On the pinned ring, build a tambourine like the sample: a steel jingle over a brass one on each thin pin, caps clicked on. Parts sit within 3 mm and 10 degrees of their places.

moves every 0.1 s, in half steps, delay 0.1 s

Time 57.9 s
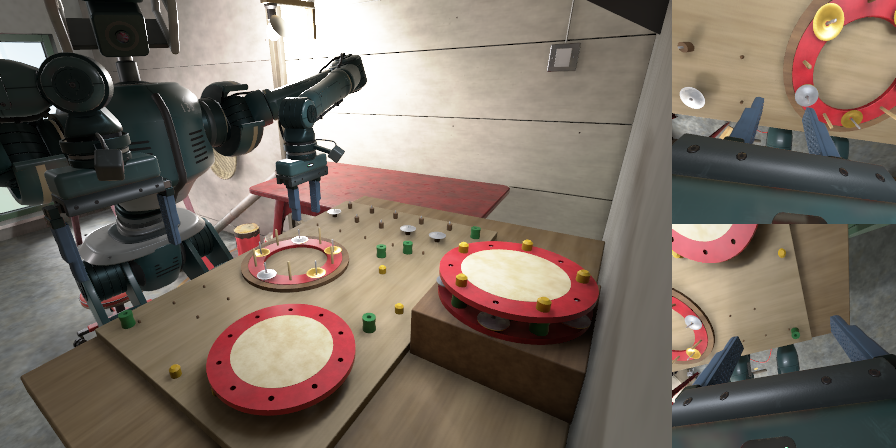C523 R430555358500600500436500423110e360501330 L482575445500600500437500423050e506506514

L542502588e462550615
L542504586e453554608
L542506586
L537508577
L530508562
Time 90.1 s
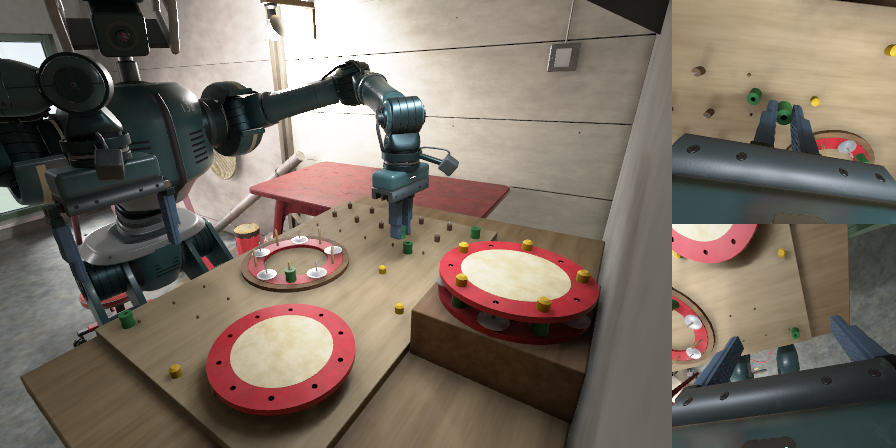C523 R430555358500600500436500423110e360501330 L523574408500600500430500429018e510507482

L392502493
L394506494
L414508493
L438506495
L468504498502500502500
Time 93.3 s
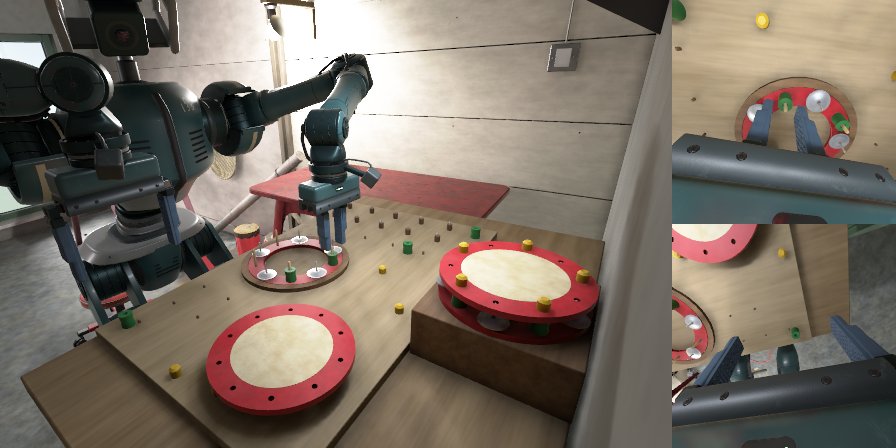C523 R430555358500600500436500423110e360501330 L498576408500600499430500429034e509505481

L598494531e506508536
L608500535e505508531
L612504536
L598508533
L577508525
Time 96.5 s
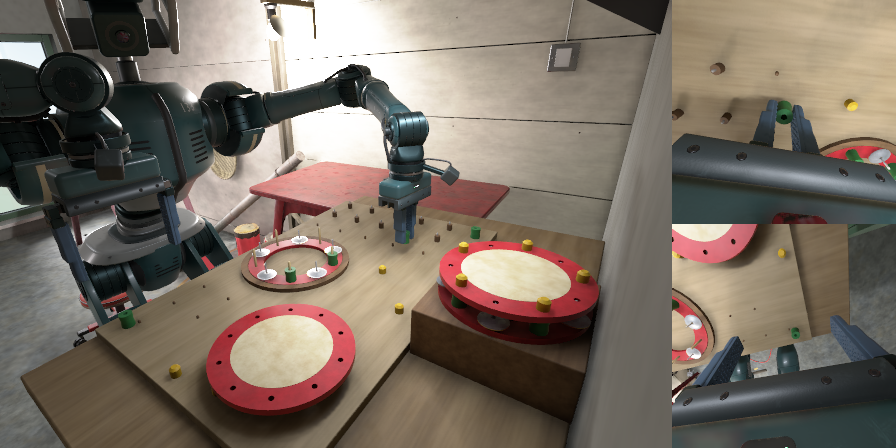C523 R430555358500600500436500423110e360501330 L528579420500600500430500428019e511510491

L404474514
L394486516502500500500
L392490516
L390494515
L390496515e494482499
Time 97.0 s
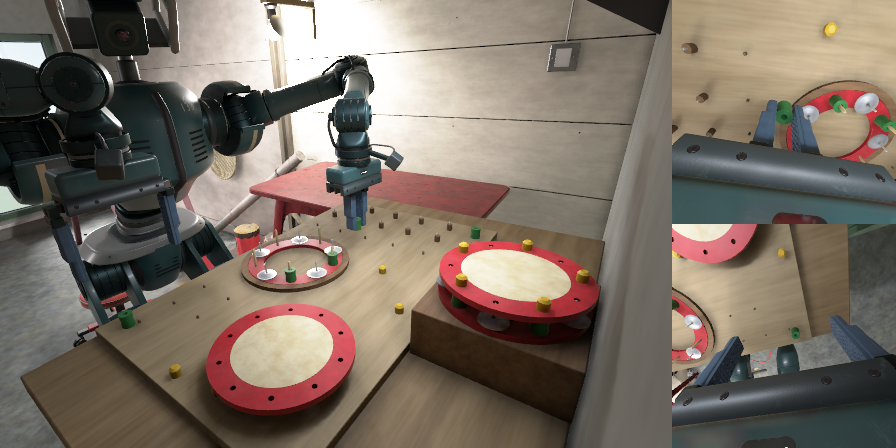C523 R430555358500600500436500423110e360501330 L501575424501600500430501428019e510505496

L392498516e493478491
L392500516e495480483
L392500516e495482471
L396502516e494482464
L414502514e494484464
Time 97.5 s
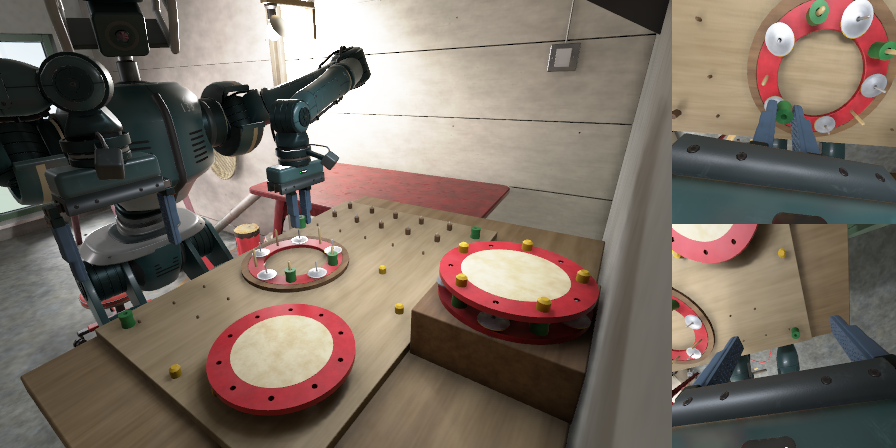C523 R430555358500600500436500423110e360501330 L473575428501600500430501428019e508500490

L437502509
L467502504
hold
hold
hold
L501502496
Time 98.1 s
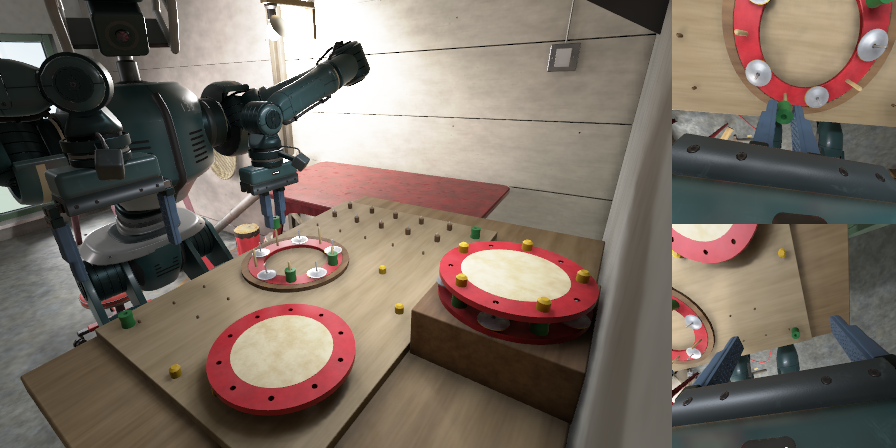C523 R430555358500600500436500423110e360501330 L465575429500600500430500428019e507498486

L499508496
L499512496
L500518498500502502500
L502534500
L500552500500500500500
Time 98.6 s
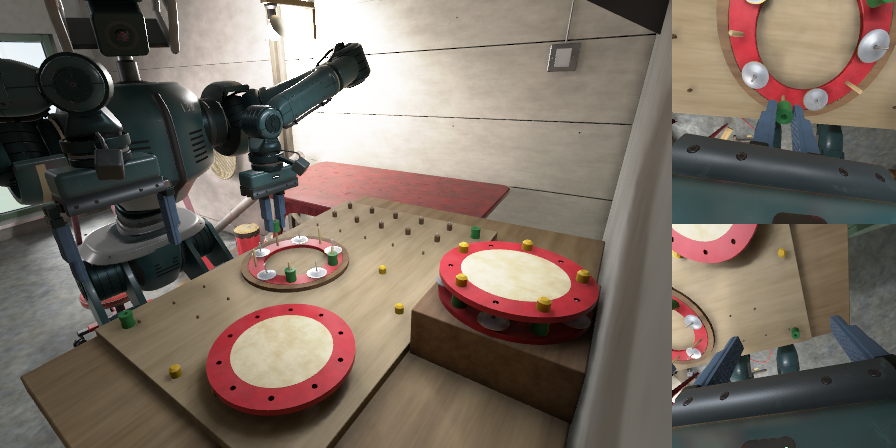C523 R430555358500600500436500423110e360501330 L465578428500600500430500429019e508501485

L500544500
L500526500
L500510500
hold
hold
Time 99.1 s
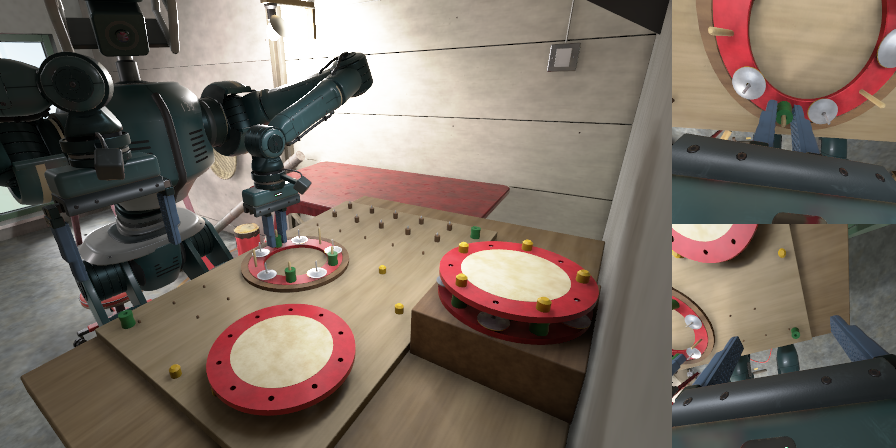C523 R430555358500600500436500423110e360501330 L464586428500600500430500429019e509504482

R492500490 L500502500500500500510
R485500481 L500498500
R488500486 L500484500
L502468500e494478511
R500500500 L504454501e493472517
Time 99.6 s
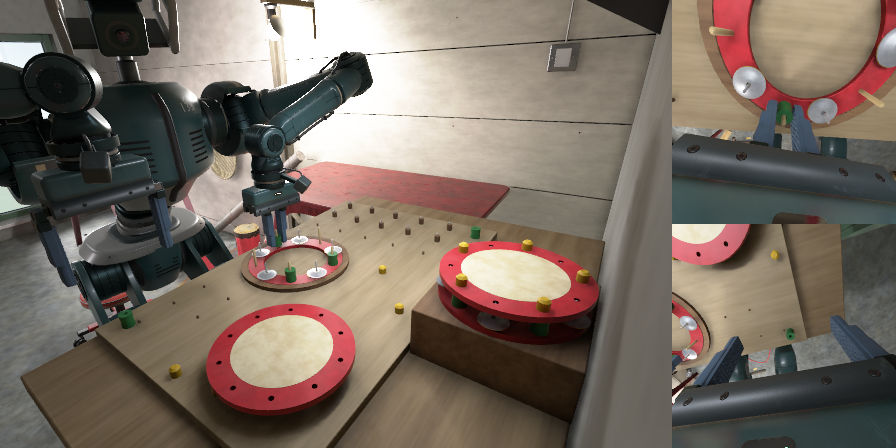C523 R428555355500600500436500423110e357502329 L465584428500600500430500429024e509502483

L510450500500500500505e494474525
L536464500498496498500
L565482501498490498500
L591492504499488496500
L603496504497488495500
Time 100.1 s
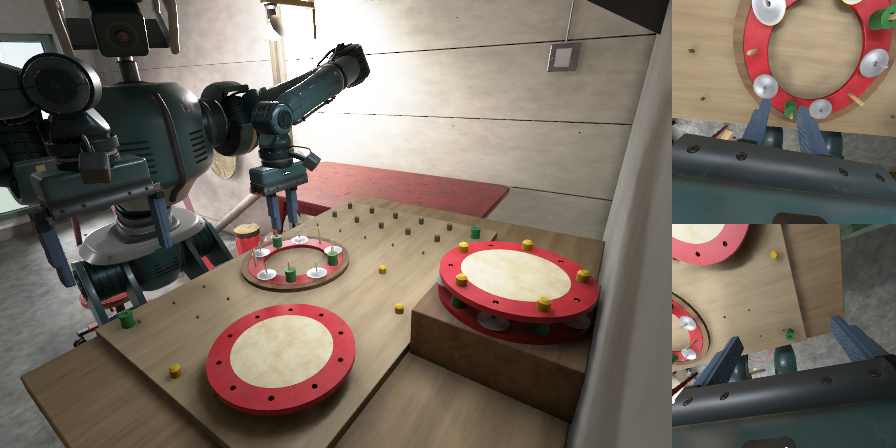C523 R428555355500600500436500423110e357503329 L474575429501600499433500426034e508501494

L609498505497488495500
L611498505499488496500e499512540
L611496505499488496500e498508532
L611496503497488493500e500512524
L609500505497488493500e501514518
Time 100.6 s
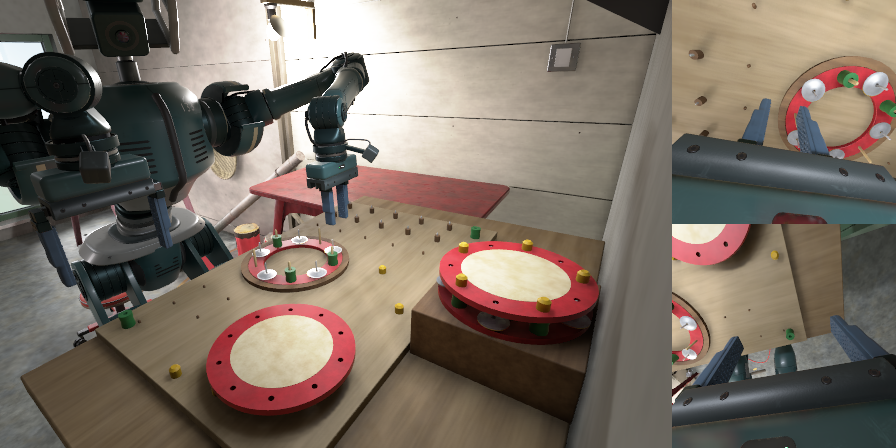C523 R428555355500600500436500423110e357502329 L503574430505600497442501419034e509505505

L609502505497488495500e501510508
L609500505497488495500
L609500503497488495500
L609502503497488493500
L609502503497488493500
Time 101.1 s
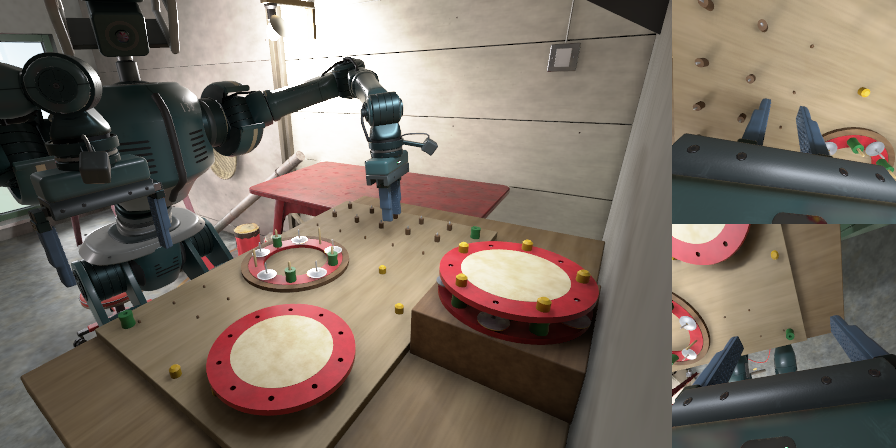C523 R428555355500600500436500423110e357503329 L532574431509600496451500413034e509508505

L609502503497488495500
L609504503497490495500
L609504503499488494500
L607504502499488494500e505512446
L587502501497488493500e504510452
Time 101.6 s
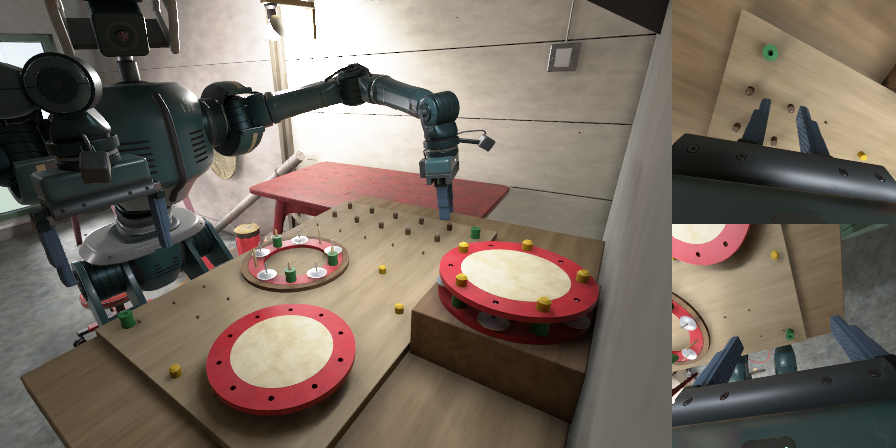C523 R428555355500600500436500423110e357503329 L561575433513599495461501408034e511512494

L563502501497490495500
L533500500497494495500
L511500498
hold
L500500498500500500500
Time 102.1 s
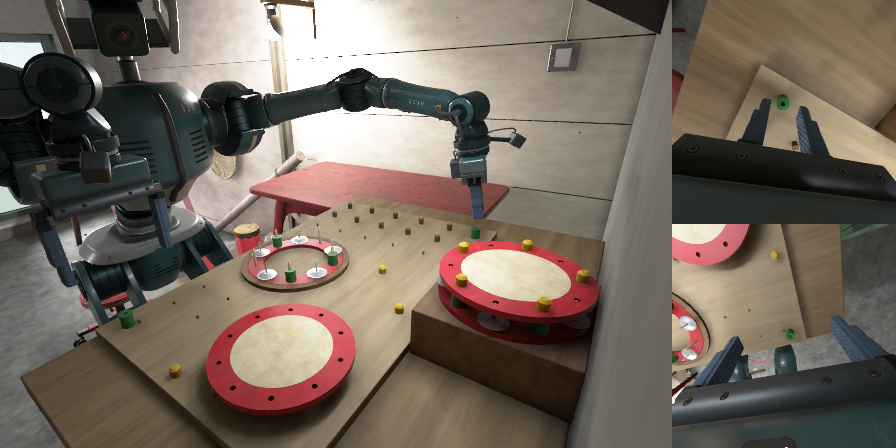C523 R428555355500600500436500423110e357502329 L573576433517598494466500406034e512514490

hold
hold
L496522501
L496542501
L498554502
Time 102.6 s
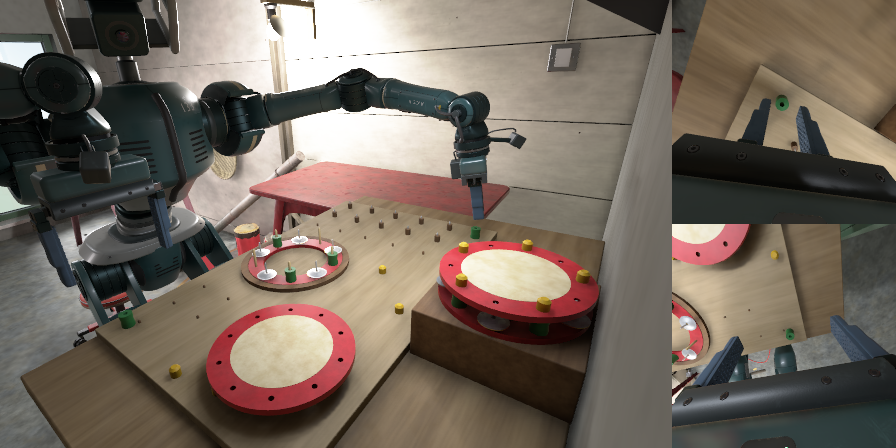C523 R428555355500600500436500423110e357503329 L572579433516598494466500406034e512515490

L498550500
L500536500
L500518500
L500506500
hold
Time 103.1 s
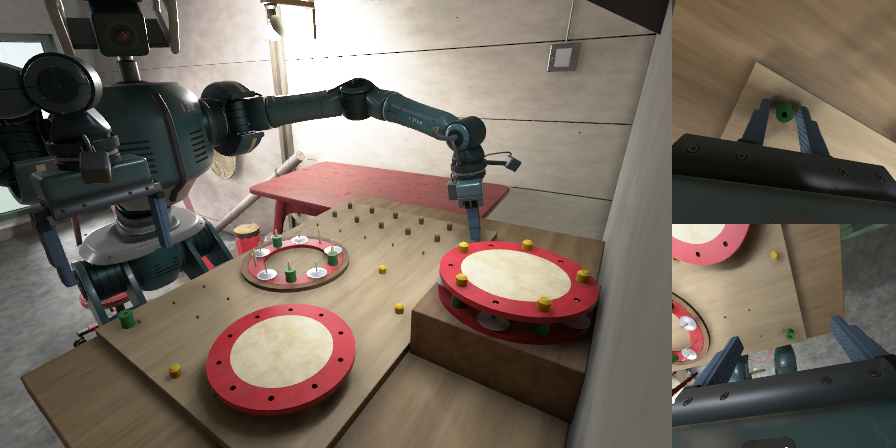C523 R428555355500600500436500423110e357502329 L572588433516598494466500406034e512519489

hold
L500500500500500500476
hold
hold
hold
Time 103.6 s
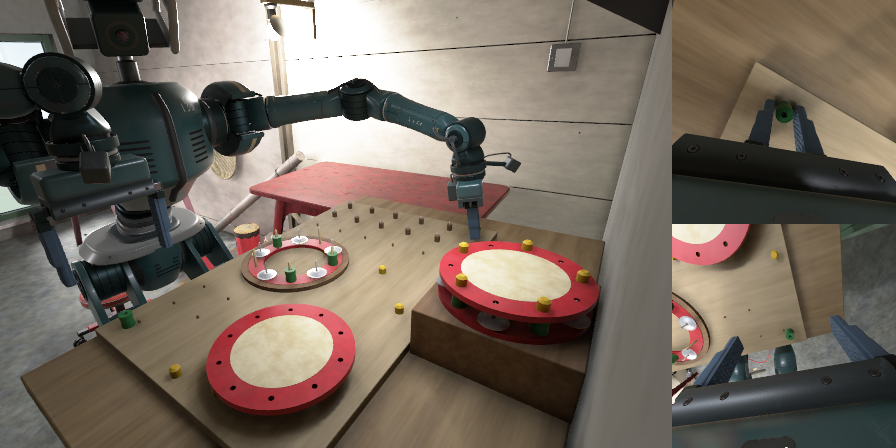C523 R428555355500600500436500423110e357503329 L572588433517598494466500406018e512519490

hold
hold
L500492500
L500476500
L498454500
L496432499
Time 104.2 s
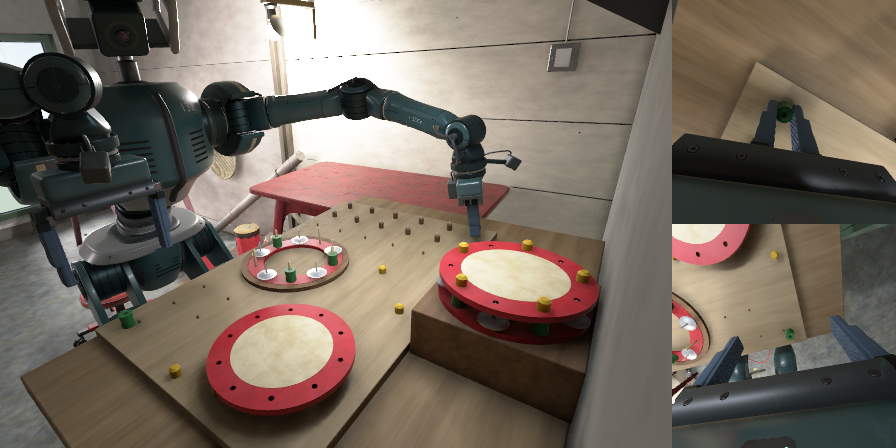C523 R428555355500600500436500423110e357503329 L572585433516598494466500406018e512517490

L478436498
L450462497
L423488497e493470543
L403494495e492476547
L393494496e490480545
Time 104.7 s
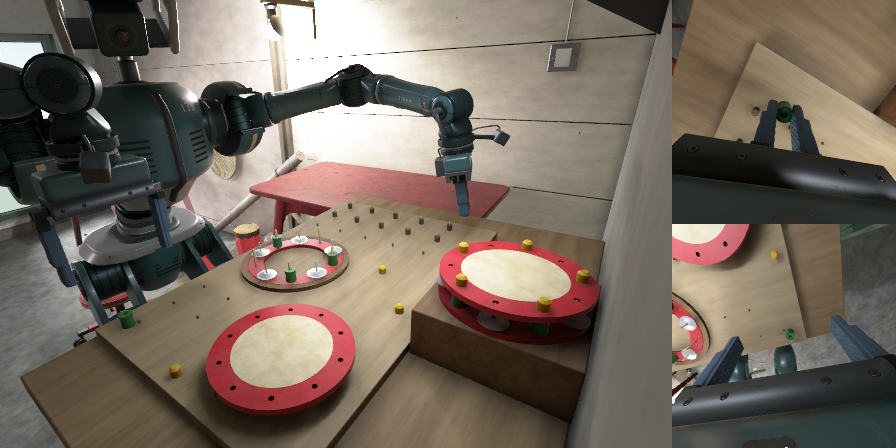C523 R428555355500600500436500423110e357502329 L560574432517598494466500406018e510509499

L391496495
L389498495502500502500
L390500493
L390500493
L390502493500500502500
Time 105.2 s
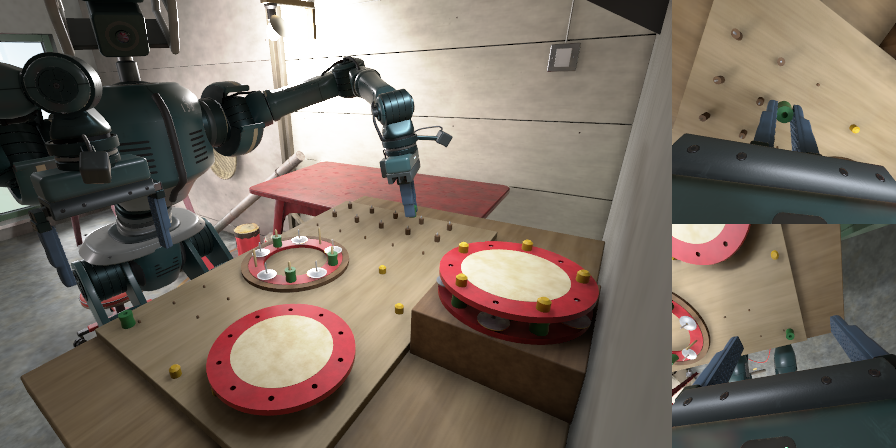C523 R428555355500600500436500423110e357503329 L531573431517598495467501406018e508506507

L392502493e496484497
L391504495e498484487
L389506495e499484480
L390506493e500482467
L404506494
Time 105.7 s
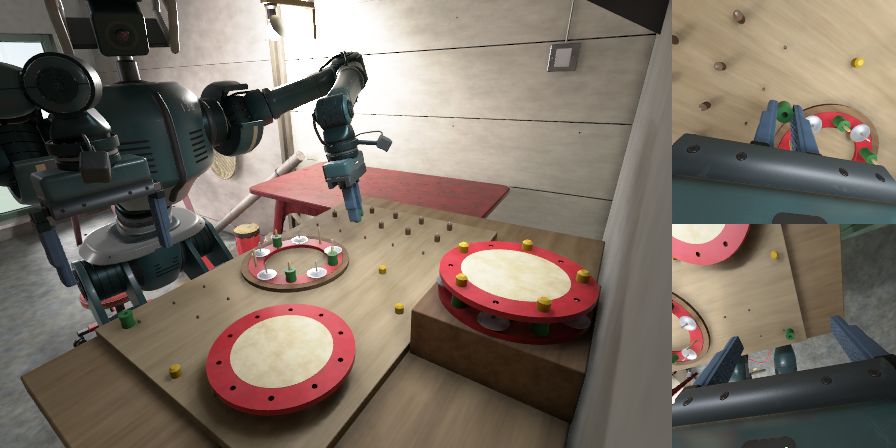C523 R428555355500600500436500423110e357503329 L502574429517598494467500406018e508502503

L426504495
L452502498
hold
hold
L500502500500500502500
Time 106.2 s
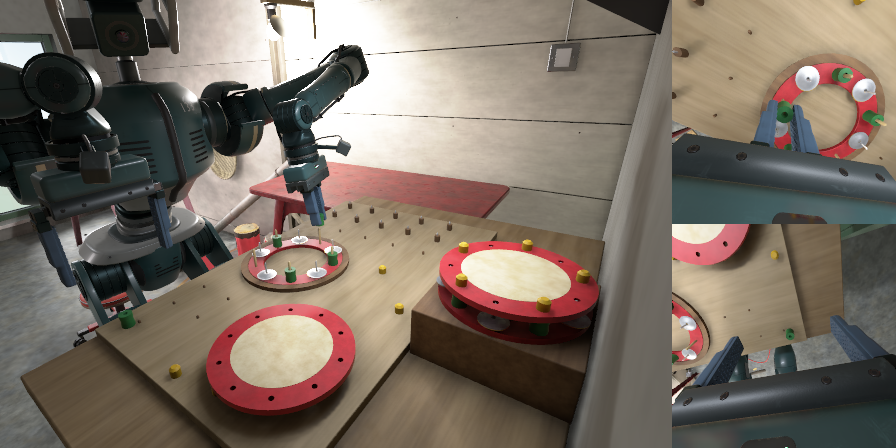C523 R428555355500600500436500423110e357503329 L488575429517598494466500406018e508500498

hold
L500502500
L500506498
L498510498
L498514500
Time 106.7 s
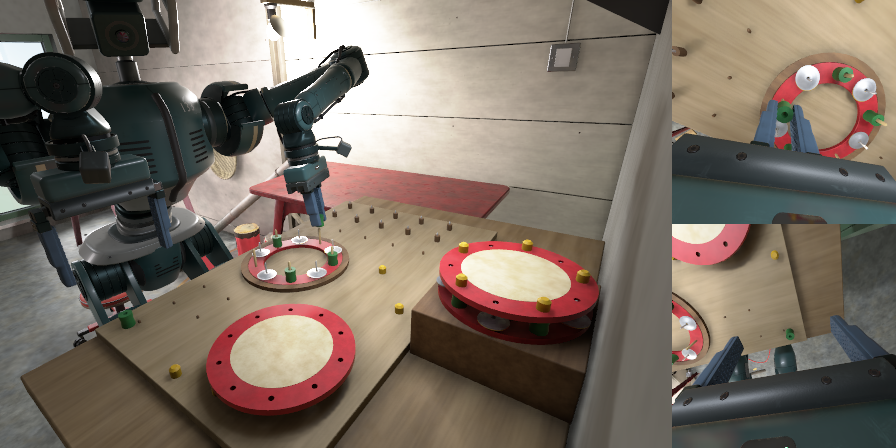C523 R428555355500600500436500423110e357503329 L488576428516599494466500406018e508500497

L500526500
L502544500
L500548500
L500534500
L500518500
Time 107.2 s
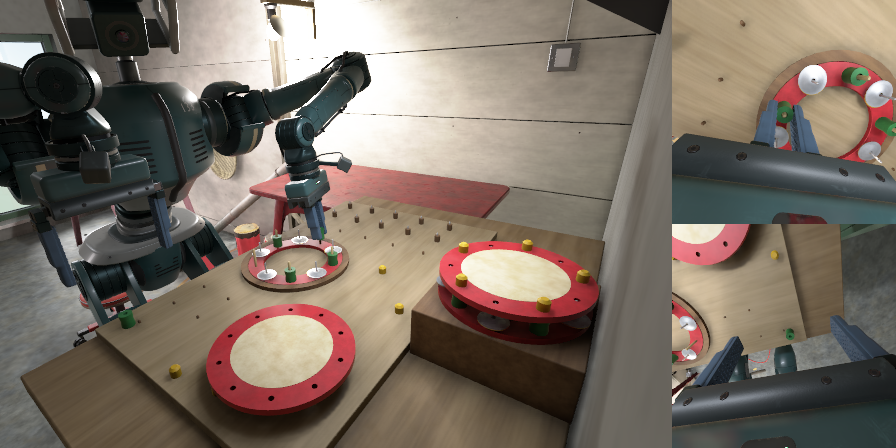C523 R428555355500600500436500423110e357503329 L488585428516599494467500406018e510505495

hold
hold
hold
R491512507500500500460 L500500500500500500510
R479526517500500500460 L500498500e498492500
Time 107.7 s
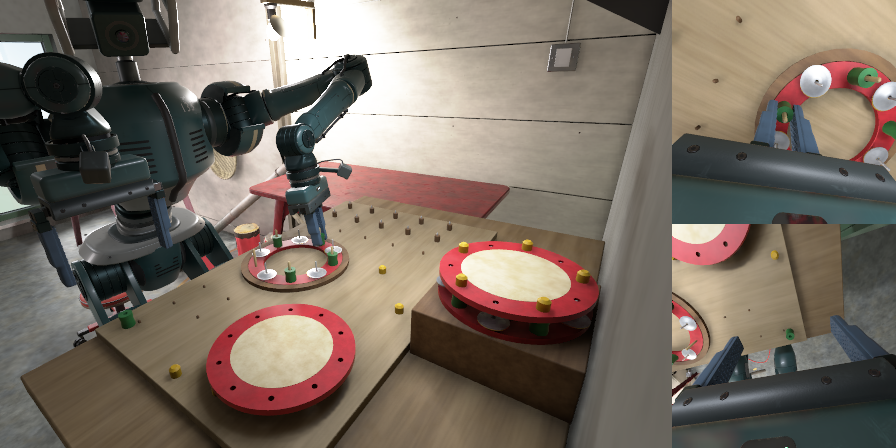C523 R427556356500600500436500423110e356503329 L488586428516599494466500406023e510505495

R467544527500500500460 L500484500
R460556534500500500460 L500468500
R457566537500500500460 L502454502
R457568537500500500460e480522497 L505452507
R462558530500500500460e488516500 L522460526502500502500
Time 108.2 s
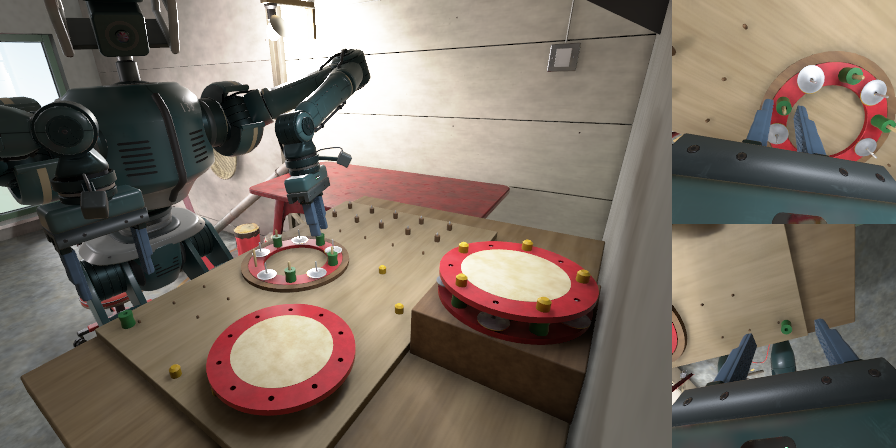C523 R416572365500600500436500423061e351509328 L489576429516599494466500406028e508501498

R474540522 L539472545503500507500
R486520512 L553476560503500509500
L561476569503500507500
R500502500 L564478574503500507500e474526593
L564482574503500507500
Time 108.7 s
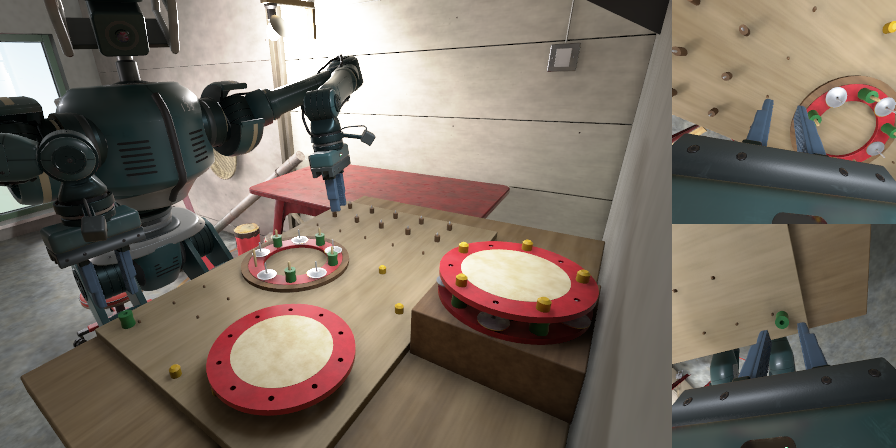C523 R413576367500600500436500423034e349511328 L502570445510599496466499406028e504506521

R500500500 L564484574503500507500
L564486574505500507500
L564488574505500507500
L563488572503500505500
L551490559503498505500
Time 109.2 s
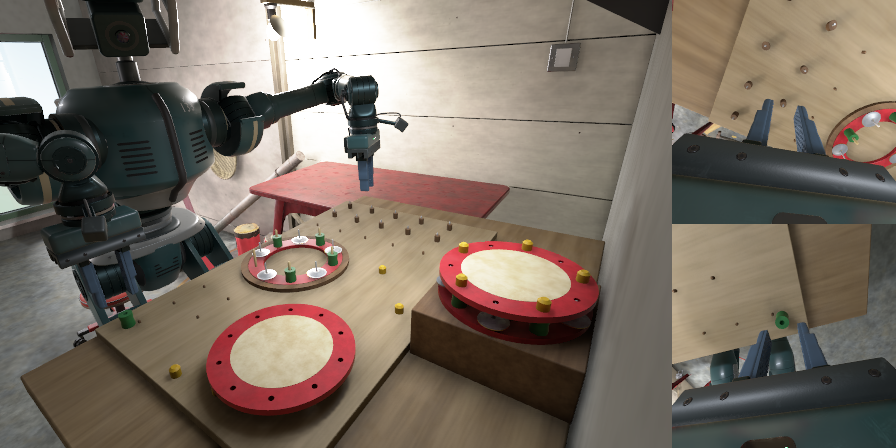C523 R413576367500600500436500423034e349511328 L519567464503600498466499406028e497516537

L537494543503498507500
L519498521503500505500
hold
hold
L500500498
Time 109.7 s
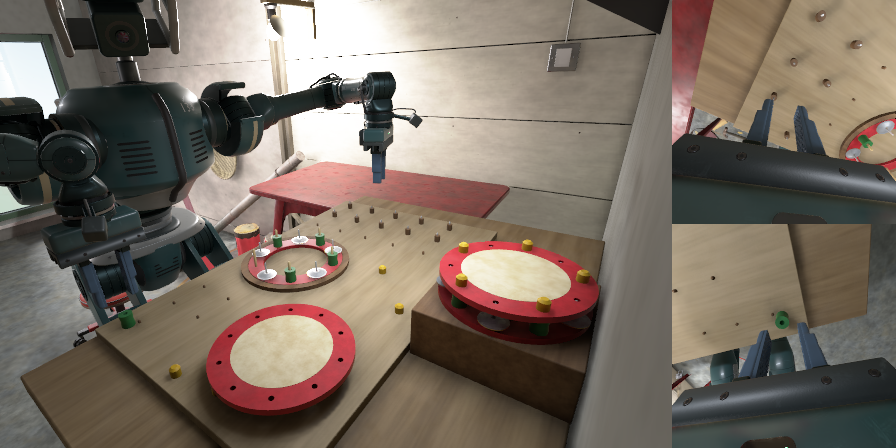C523 R413576367500600500436500423034e350511328 L523566470500600500467500406028e495518539

hold
R502510500
R504528501
R504540501
R502544500
R500536500
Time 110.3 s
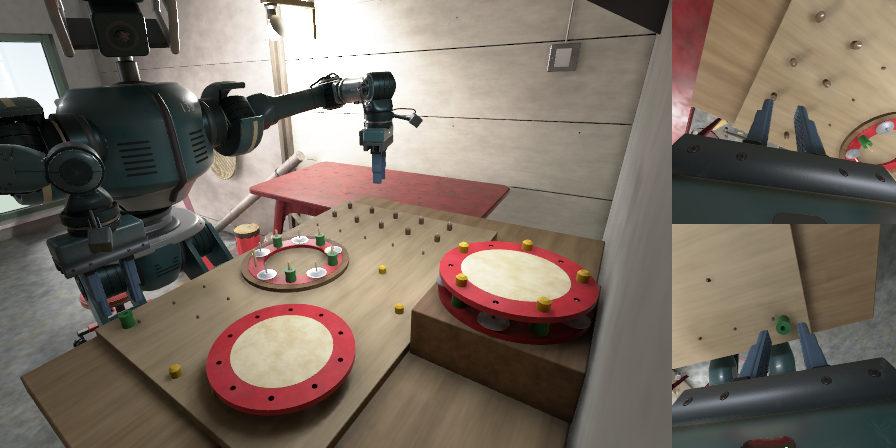C523 R414582367500600500436500423034e352514327 L523566470500600500467500406028e496518539

R500524500
R500510500500500500500
hold
R500500498
R500500498500500500476
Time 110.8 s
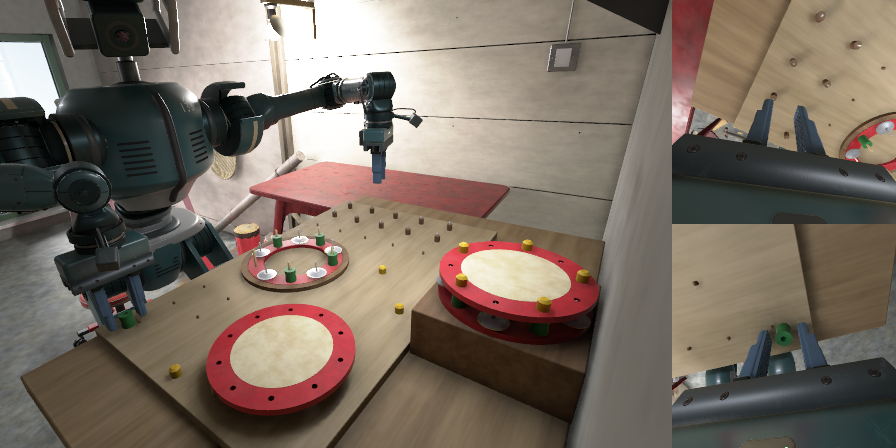C523 R414587368500600500437500423034e353515327 L523566470500600500467500406028e496518539

R500500500
hold
hold
hold
hold
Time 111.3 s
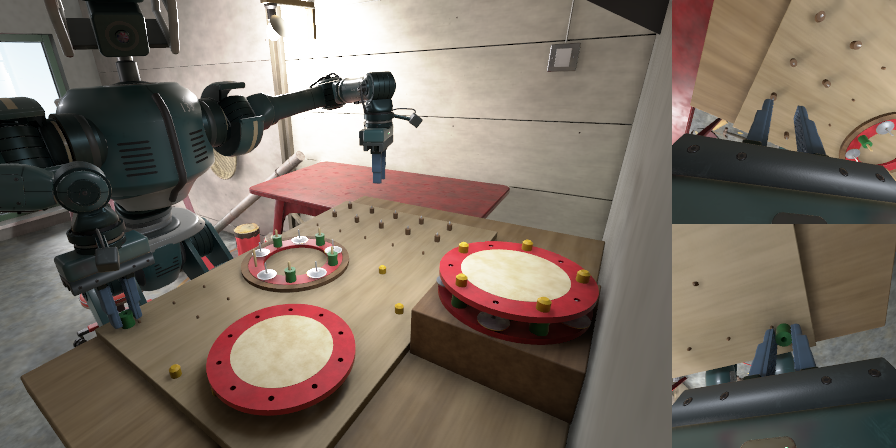C523 R414587367500600500437500423019e352515327 L523566470500600500467500406028e496518539

R500492500
R500476500
R509460508
R525450523e536462504
R546454540
R565468558
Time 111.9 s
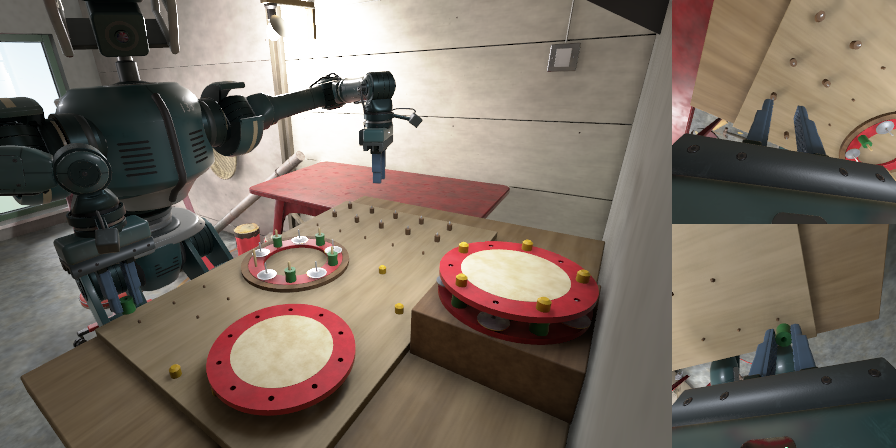C523 R417578371500600500437500423019e360508327 L523566470500600500467500406028e496517539

R577480570
R580488575e625472528
R580492575e619476539
R580494575e612484546
R581498573e605492551
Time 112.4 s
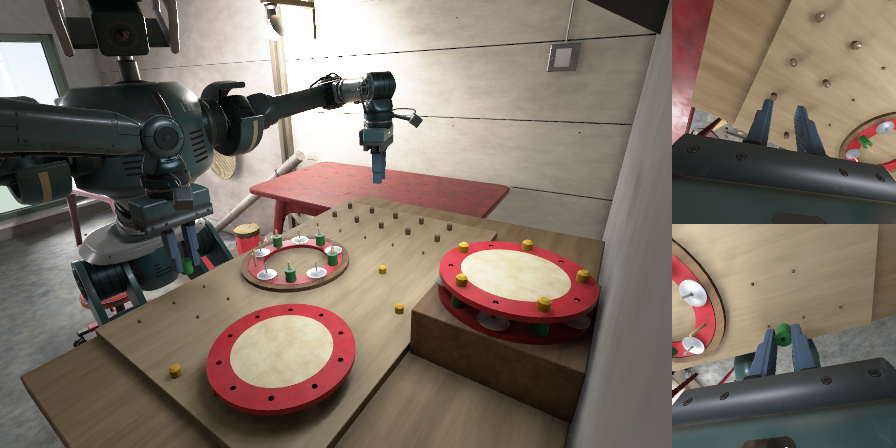C523 R437574389499600500437499423019e392501336 L523566470500600500467500406028e496517539

R581500573e600498558
R572502565e582502555
R556502552
R535502530
R514500513
